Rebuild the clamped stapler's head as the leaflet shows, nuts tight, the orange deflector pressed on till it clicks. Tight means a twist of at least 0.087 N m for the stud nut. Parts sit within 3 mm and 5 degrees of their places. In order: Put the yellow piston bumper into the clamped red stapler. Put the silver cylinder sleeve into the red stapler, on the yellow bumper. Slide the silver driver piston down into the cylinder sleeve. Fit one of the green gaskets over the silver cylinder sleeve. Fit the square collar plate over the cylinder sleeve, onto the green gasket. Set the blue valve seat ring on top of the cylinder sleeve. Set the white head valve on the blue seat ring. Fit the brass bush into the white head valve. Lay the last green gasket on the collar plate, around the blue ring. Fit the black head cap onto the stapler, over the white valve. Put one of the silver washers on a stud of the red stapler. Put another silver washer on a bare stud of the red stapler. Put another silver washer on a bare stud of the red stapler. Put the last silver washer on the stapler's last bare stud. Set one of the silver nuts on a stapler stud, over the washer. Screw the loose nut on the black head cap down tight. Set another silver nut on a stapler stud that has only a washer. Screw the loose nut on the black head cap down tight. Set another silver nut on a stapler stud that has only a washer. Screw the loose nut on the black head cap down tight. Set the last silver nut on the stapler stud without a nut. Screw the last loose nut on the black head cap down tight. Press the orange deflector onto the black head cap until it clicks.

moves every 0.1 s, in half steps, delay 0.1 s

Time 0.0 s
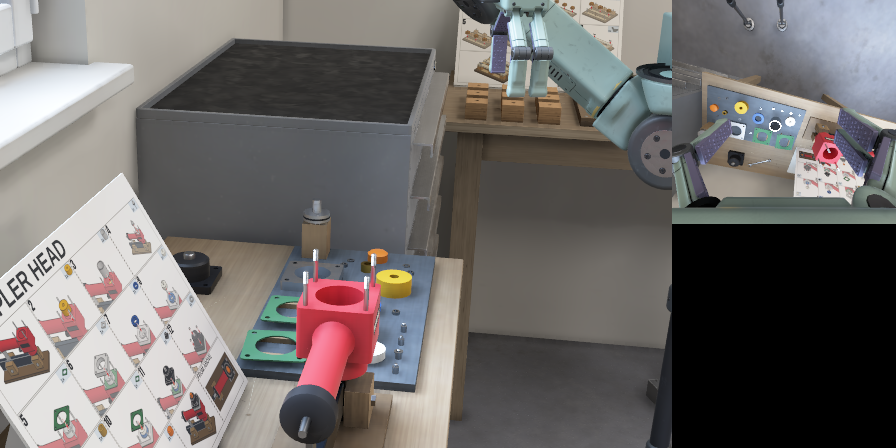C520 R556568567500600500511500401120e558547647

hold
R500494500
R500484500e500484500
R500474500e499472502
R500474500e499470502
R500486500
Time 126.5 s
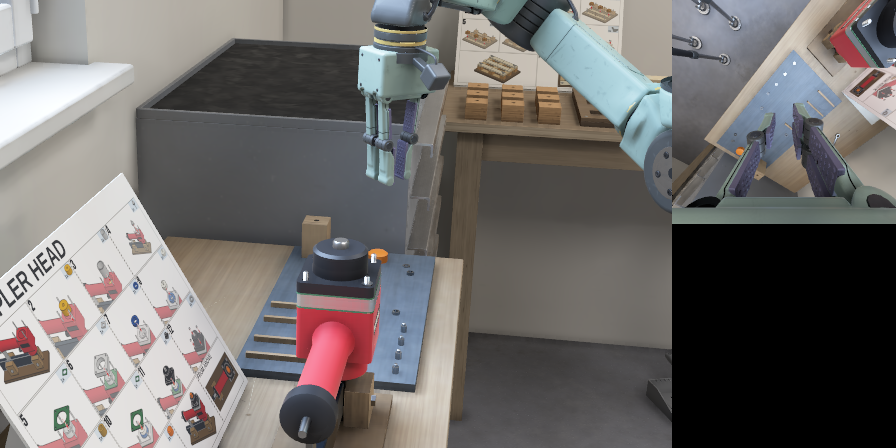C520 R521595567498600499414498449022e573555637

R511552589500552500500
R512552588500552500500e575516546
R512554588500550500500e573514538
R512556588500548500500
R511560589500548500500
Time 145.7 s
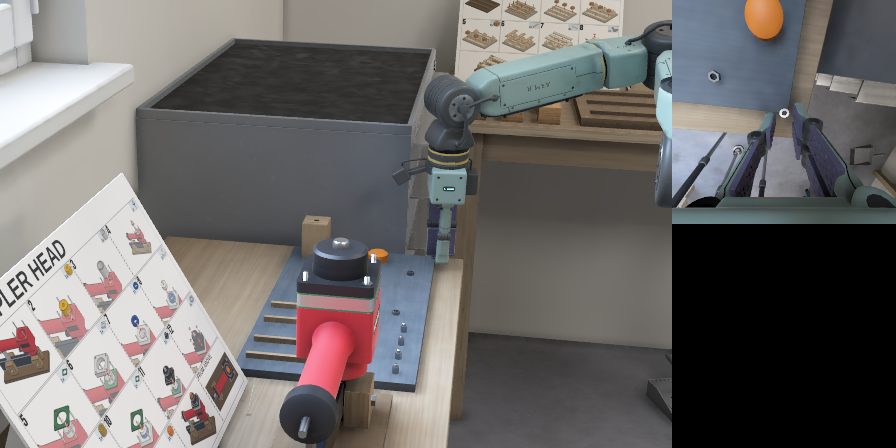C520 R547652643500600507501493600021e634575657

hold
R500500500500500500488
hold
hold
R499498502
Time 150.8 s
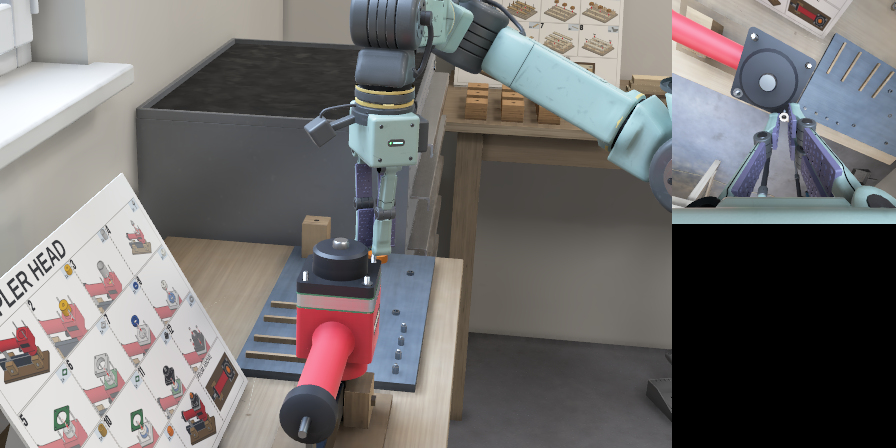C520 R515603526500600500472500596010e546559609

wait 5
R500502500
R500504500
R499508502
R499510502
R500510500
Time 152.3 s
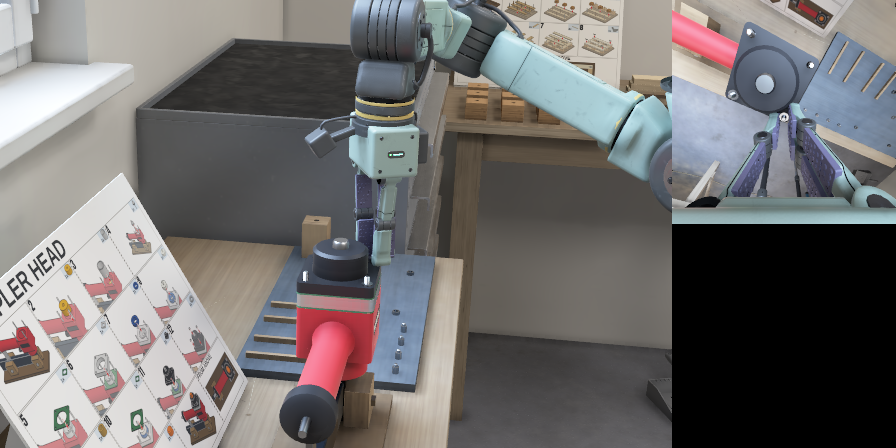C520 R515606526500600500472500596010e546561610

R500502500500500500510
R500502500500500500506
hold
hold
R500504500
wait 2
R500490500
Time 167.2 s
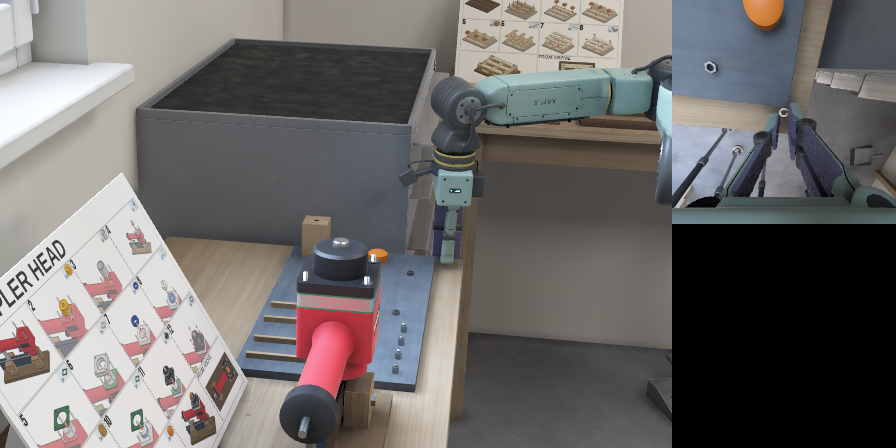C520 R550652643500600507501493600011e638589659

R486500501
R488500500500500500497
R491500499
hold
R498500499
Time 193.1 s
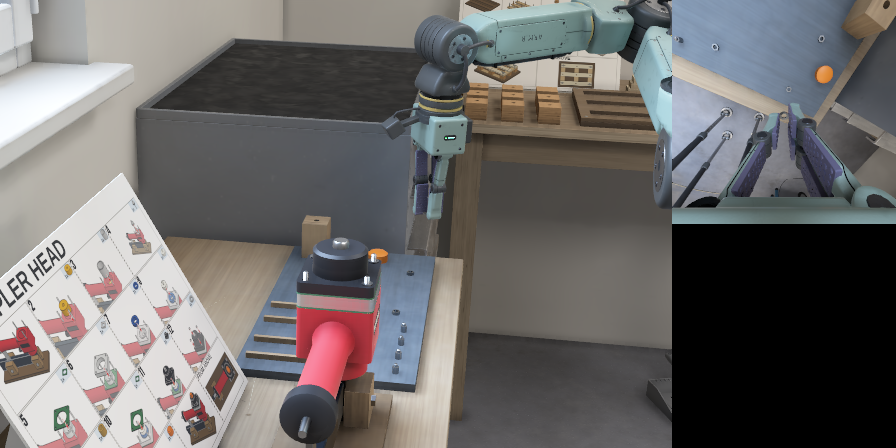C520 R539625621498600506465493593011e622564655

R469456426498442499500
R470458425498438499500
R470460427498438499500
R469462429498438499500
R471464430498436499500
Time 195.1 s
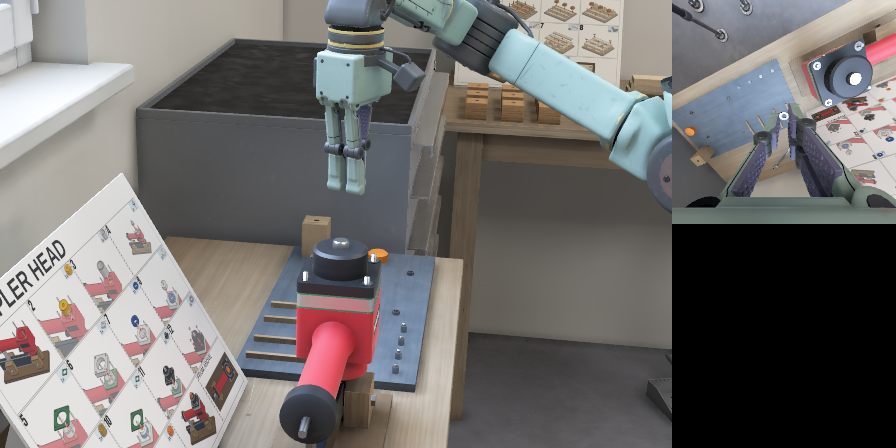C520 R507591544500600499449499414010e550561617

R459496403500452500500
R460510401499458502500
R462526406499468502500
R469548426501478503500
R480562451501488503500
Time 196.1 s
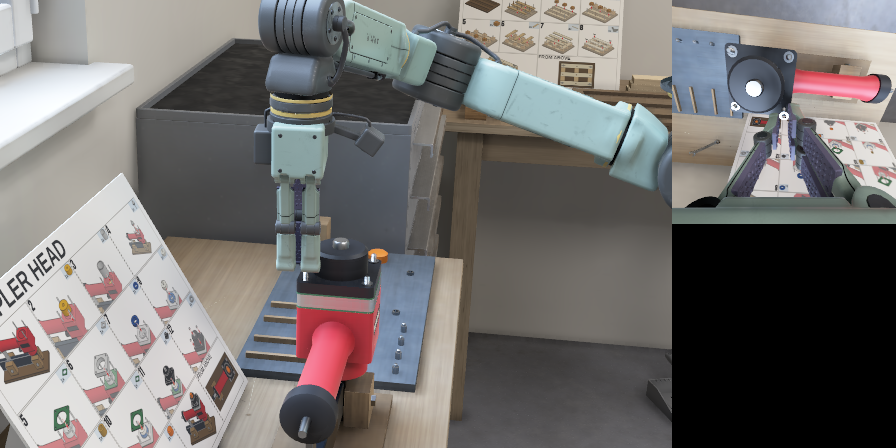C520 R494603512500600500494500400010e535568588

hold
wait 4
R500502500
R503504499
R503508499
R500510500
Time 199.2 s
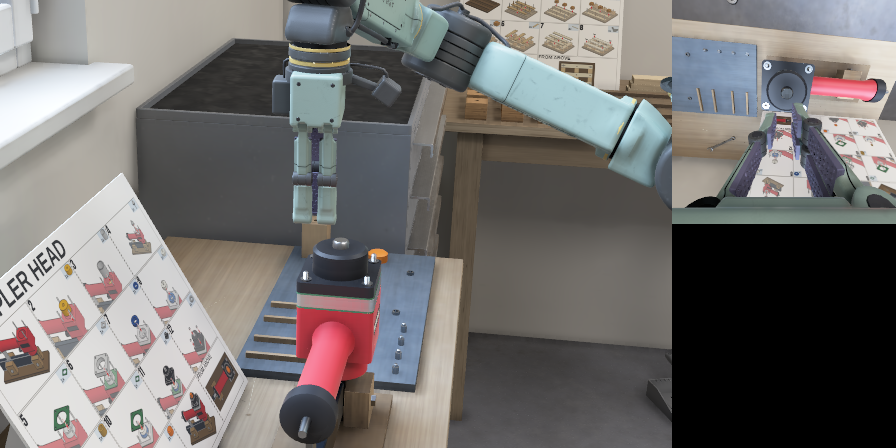C520 R499591523500600500493500400020e539562595

R549522611501504498500e557498614
R547536610
R545544609501504498500e562528605
R545550607501504498500e577508598
R546556605501504498500e583512592
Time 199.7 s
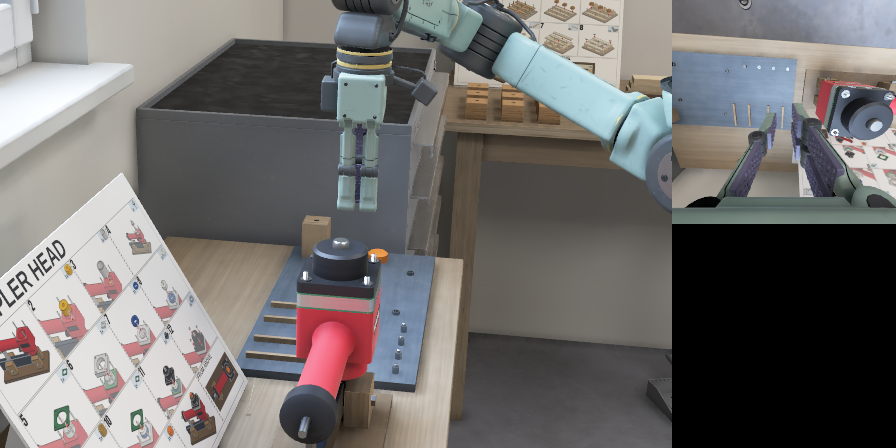C520 R511599552499600500490500400020e554564624

R544564599501504498500e578530585
R542574596499504497500e575550578
R536580586499504497500e581524563
R535588583501504498500e585520556
R531596574e572532547
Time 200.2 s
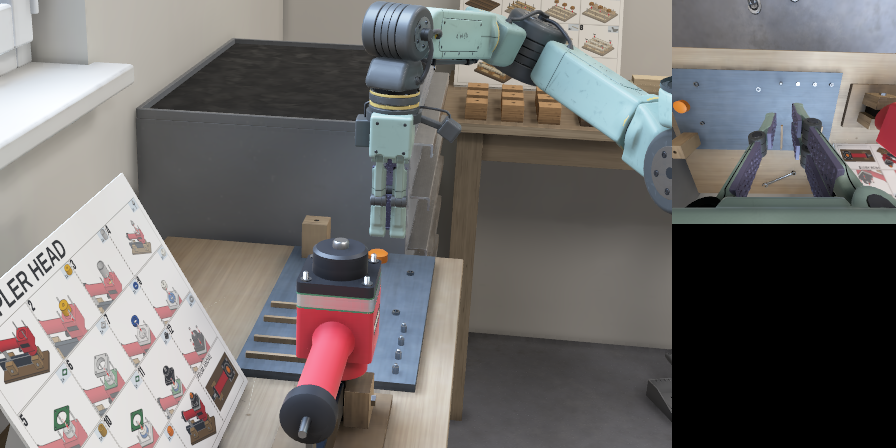C520 R522617577500600500486500401020e575571645

R524600558500502500500
R518598541
R511586525
R507562511
R501540505
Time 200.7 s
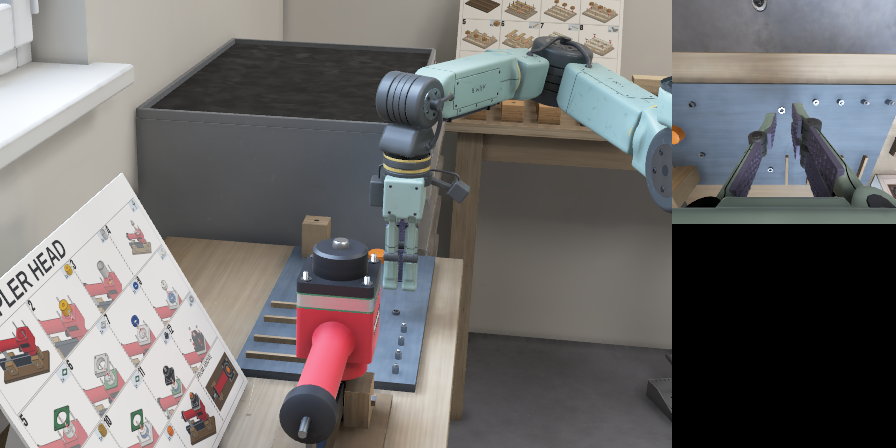C520 R527641588500600500485500401020e589582654

R501518503
R500506500
hold
hold
hold
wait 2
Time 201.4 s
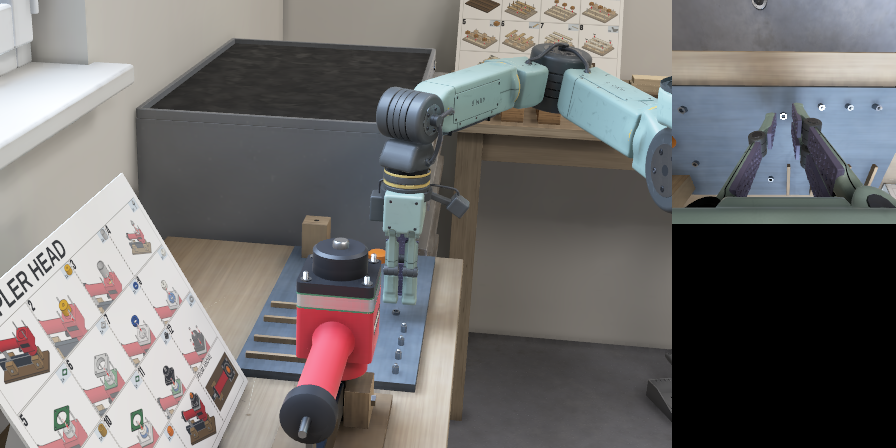C520 R528645588500600500485500401020e589584655

R500506500500506500500
R500514500500512500500
R501520498500514500500
R501522498500514500500
R500520500500510500500
R500518500
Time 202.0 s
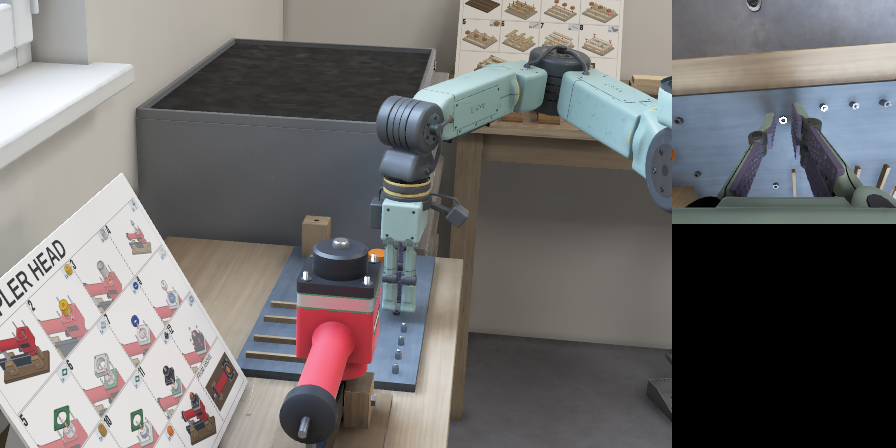C520 R528649588500600500476500403020e589585655

R500512500
hold
hold
R500500500500500500481
hold
hold
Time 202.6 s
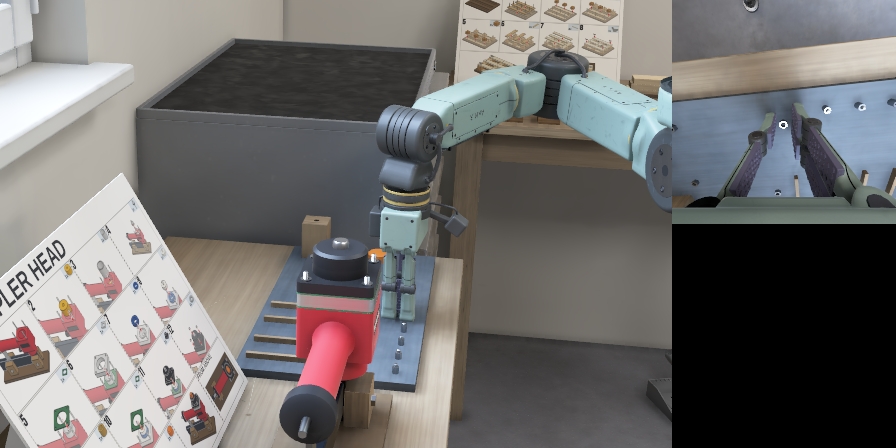C520 R528651588500600500474500403019e589587655

hold
hold
hold
hold
hold
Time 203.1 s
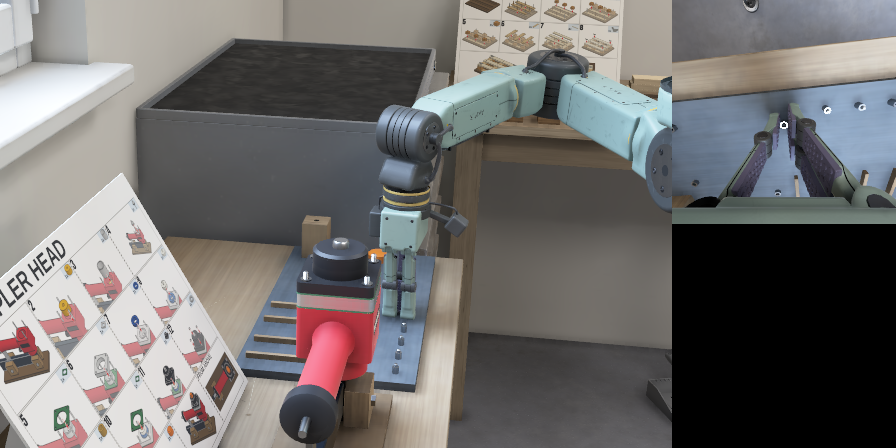C520 R528651588500600500474500403010e589587655

hold
hold
R500488500
R499470497
R497442485
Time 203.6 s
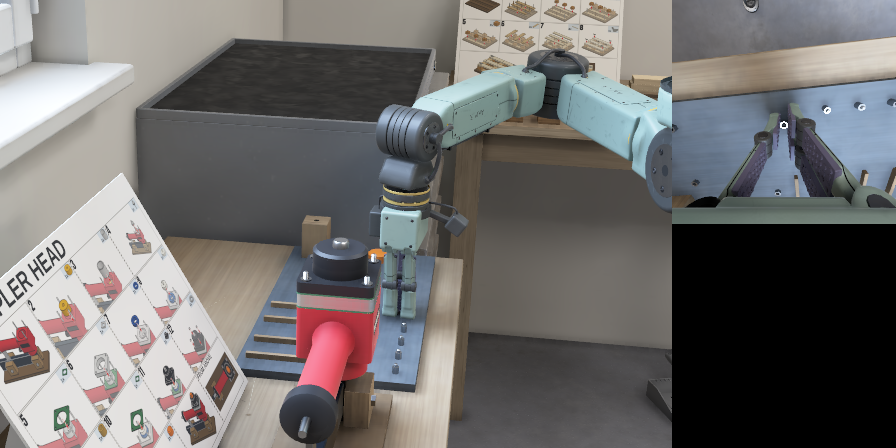C520 R528650588500600500474500403009e589586655

R495420469500502500500
R492404447500504500500
R488396428499506497500
R485398415499508497500
R483404409500510500500
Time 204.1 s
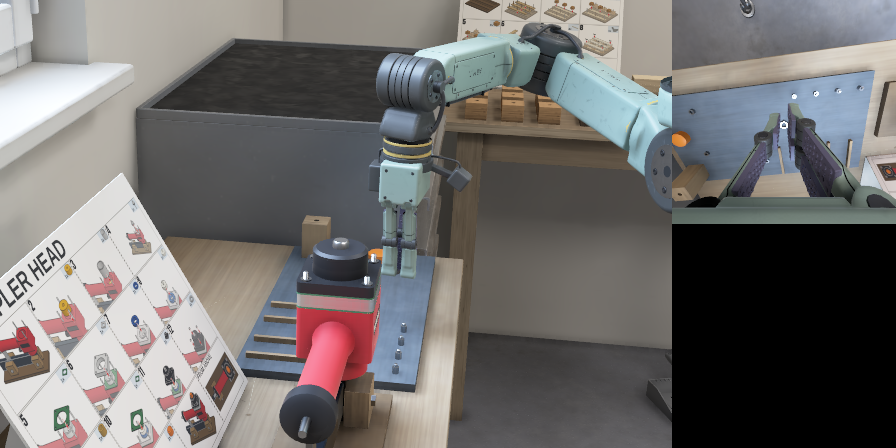C520 R526629578500600500472500404009e581575649

R483408405500512500500
R483410402500514500500
R482414399498514499500
R481420397497512501500
R481424392499512502500e435470409
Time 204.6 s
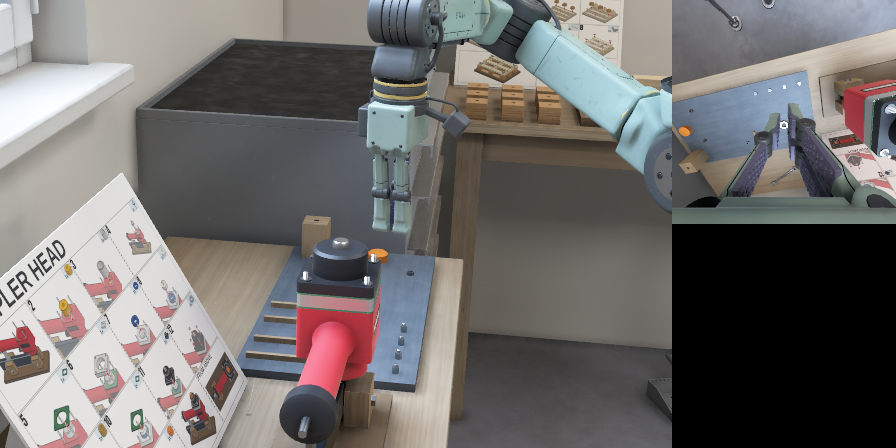C520 R521605554500600500462501408009e564558632

R482430388500512500500e435474400
R479442384500512500500e445472392
R478456383499512502500e442490388
R481484390499508502500e447510400
R482516404499506502500
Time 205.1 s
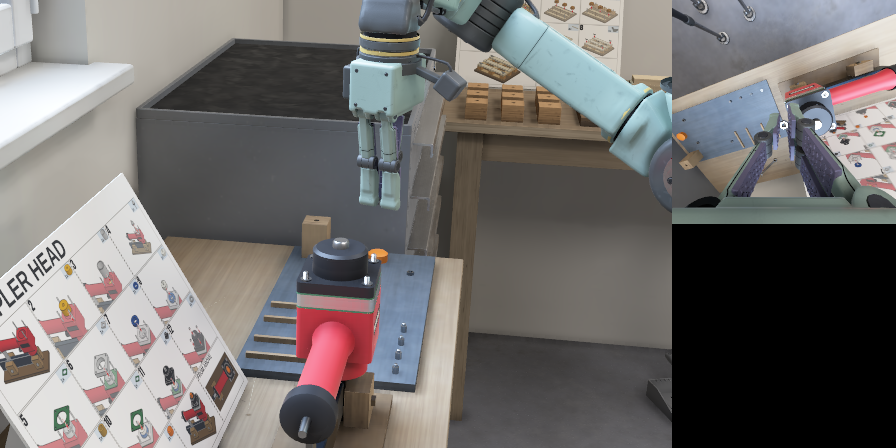C520 R516588525501600500452501412009e548551605

R487552430
R492572458499502502500
R496566484
R498546496
R500522500
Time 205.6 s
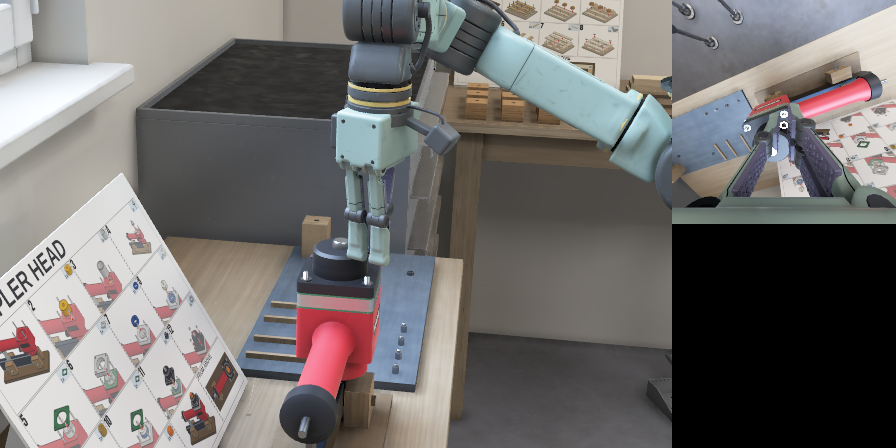C520 R513600509500600501449501414009e541557592

hold
hold
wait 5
R500502500
R500504500
R502506501
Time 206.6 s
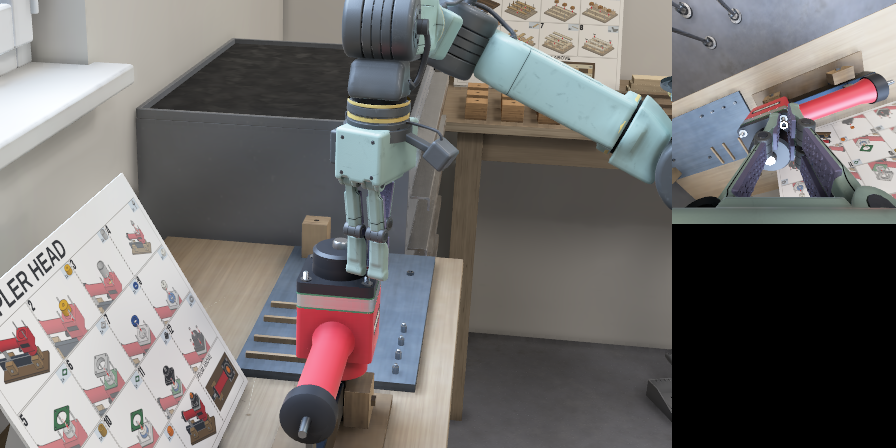C520 R513602509500600500449500414009e540558593

R502508501
R500508500
R498508499
R500508500
R500506500
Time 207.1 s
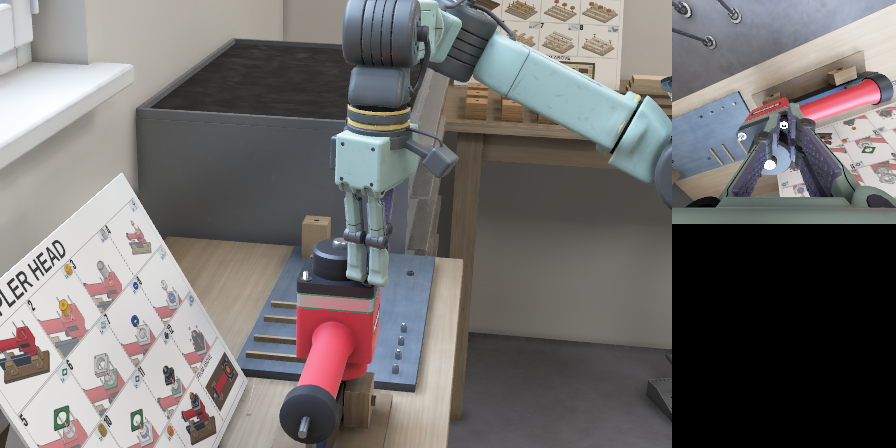C520 R513604509500600500449500414009e540559593

R500504500
hold
R500500500
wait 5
R497500501500504500500
R498500499500522500500
R497500498500544500500
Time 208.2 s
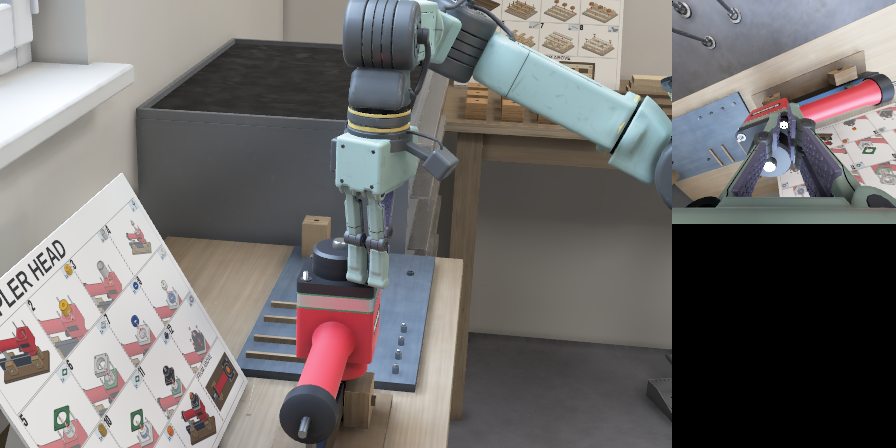C520 R513605509500600500449500414009e540559594

R497500498500560500500
R497500498500564500500e497506498
R497500498500554500500
R498500499500532500510
R500502500500480500505
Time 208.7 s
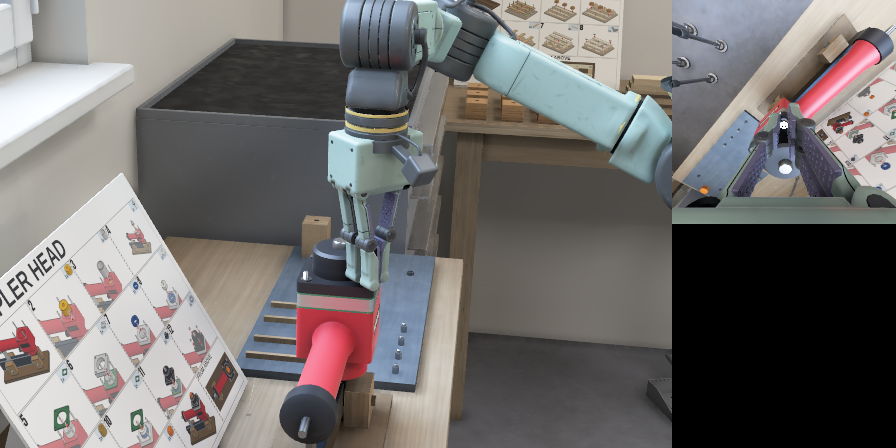C520 R513605508500600500416500446009e540558593

R502502504500430500500
R504504505500404500500
R504504505499394502500
R504504505500394500500
R501502505500412500494
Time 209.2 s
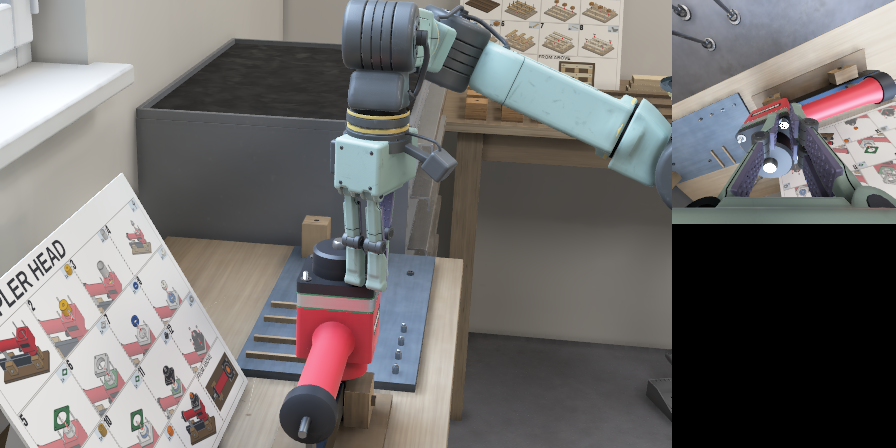C520 R513605509500600500456500410014e538563594

R502502501500480500500
R500500496500558500500
R499500495500602500497
R497500494500614500500
R494500494501612498500
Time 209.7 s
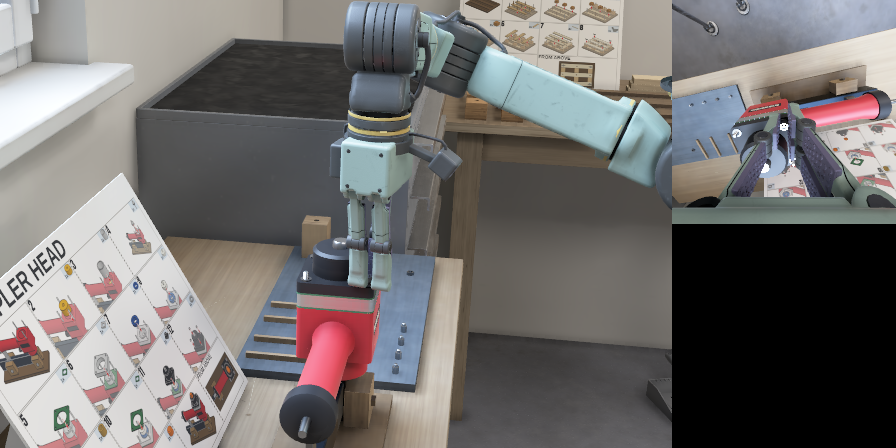C520 R513606509500600500455500411009e538563594

R496500495501596498505
R498500499500522500500
R503500502499444502500
R504500505499398502500
R503500506500386500500
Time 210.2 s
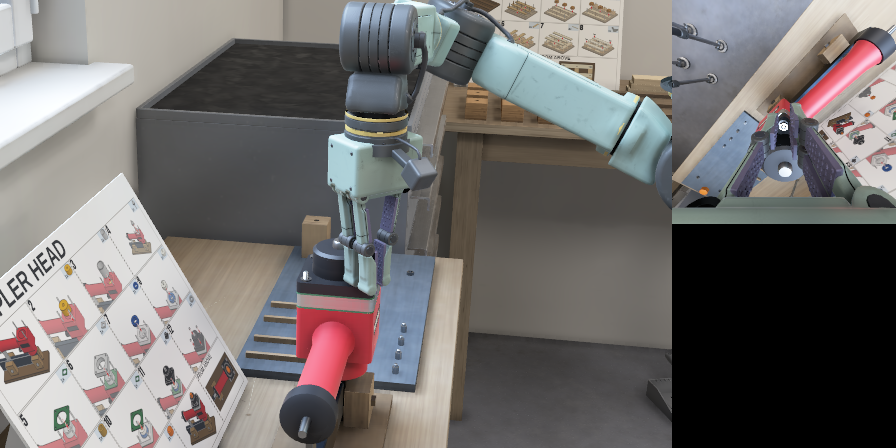C520 R513606508500600500423500436015e539560593

R503500506500388500500
R501500505500404500494
R501500503502478501500
R499500497502556501500
R499500495500602500497
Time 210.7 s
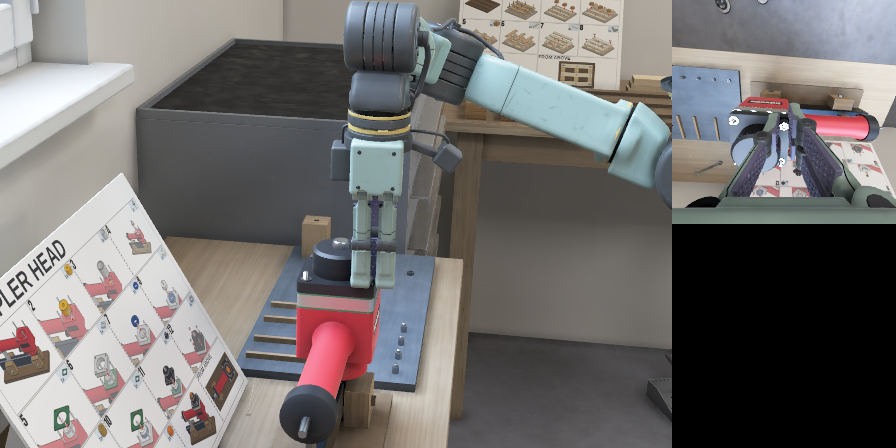C520 R513606509500600500488500401011e537567594

R497500494500614500500
R495500493500612500500
R496500495500594500505
R498500499498522499500
R502500501500444500500
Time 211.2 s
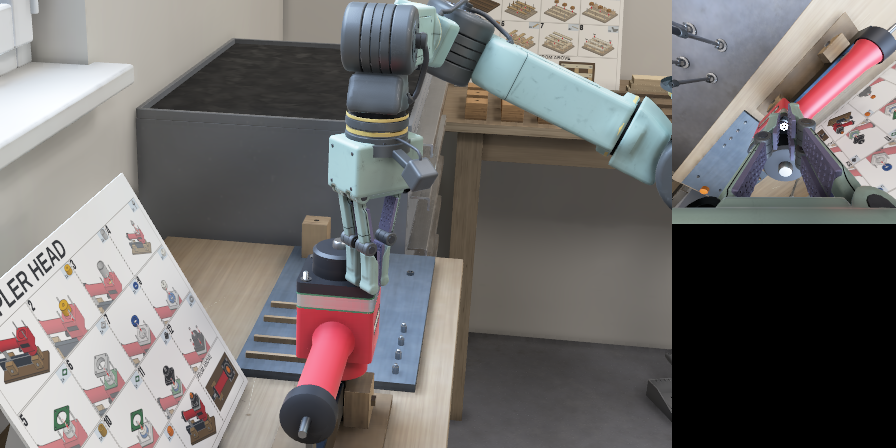C520 R513606508500600500414500449010e539559593

R504500505500398500500
R506500506500388500500
R505500507500386500500
R501500505500406500494
R499500502500478500500
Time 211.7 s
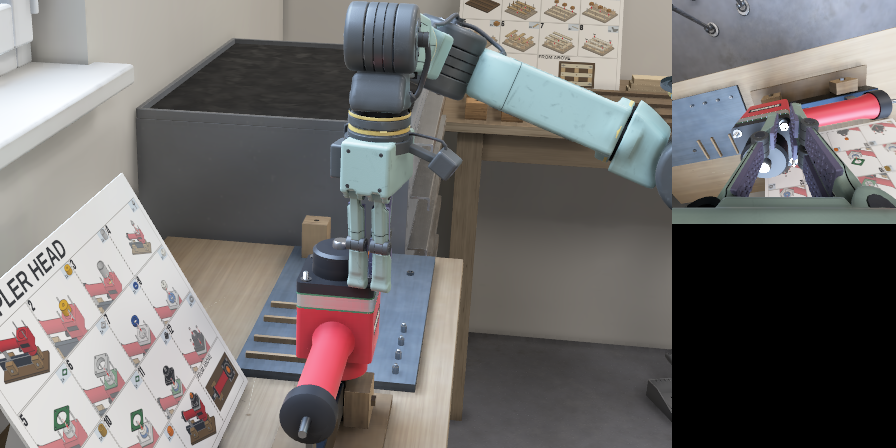C520 R514606509500600500472500404015e537566594

R499500497500556500500
R499500495500602500500
R497500494500614500497
R494500494500614500500
R496500495500592500505
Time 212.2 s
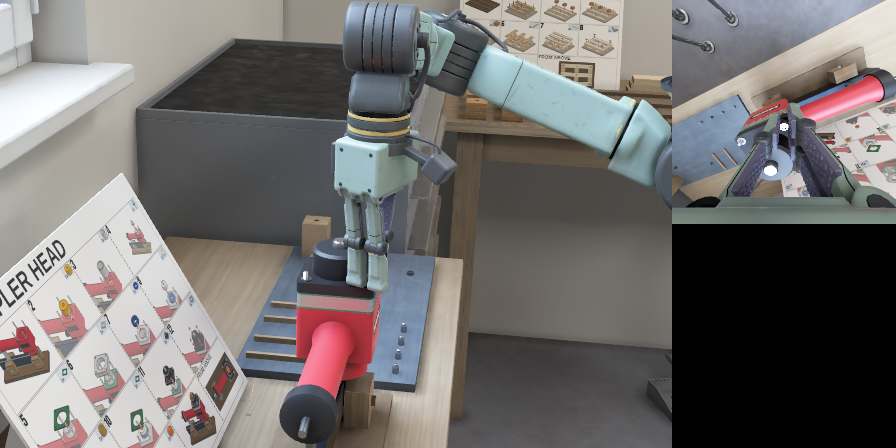C520 R513606508500600500437500423010e538563593

R498500499500520500500
R502500501500446500500
R504500505500398500500
R505500507500386500500
R503500506500386500500
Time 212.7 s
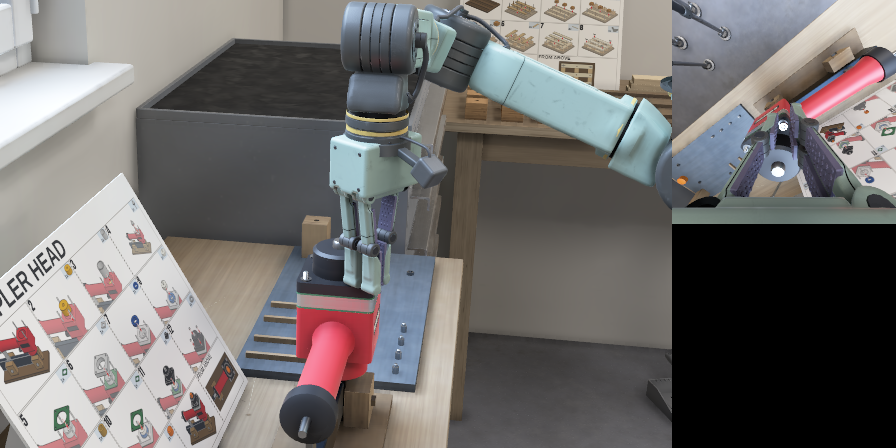C520 R513606508500600500436500423015e538563593

R501500505500406500494
R502500501500478500500
R499500497500556500500
R499500495502600501496
R495500493502616501500
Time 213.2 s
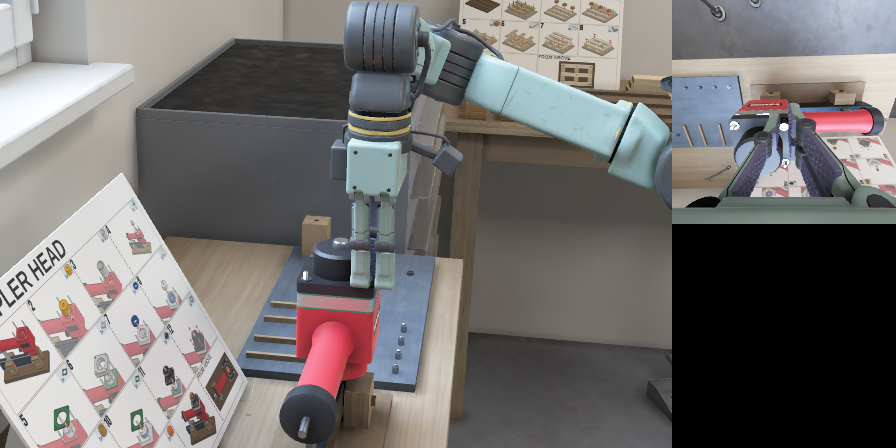C520 R513606509500600500474500404010e537567594

R494500494500614500500e514462496
R495500497500594500505
R498500499500522500500
R502500501499444502500
R504500505499398502500
